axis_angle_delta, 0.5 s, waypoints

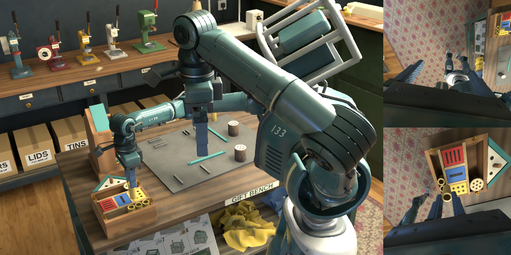R 531 -159 162, -1 0 -100, 40 -92 0, 22. L 327 228 535, 0 0 -100, 0 -100 0, 110. Base. Camera 370 937 935, -3 -88 -48, -100 7 -5

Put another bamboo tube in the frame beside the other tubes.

right position: 3.0 3.0 -0.1; rotation: 0.49 -0.87 0.06 0.6; gripper: 0.0
left position: 0.0 0.0 0.0; rotation: -0.85 0.46 -0.24 0.1
base: 0.0 0.0 0.0
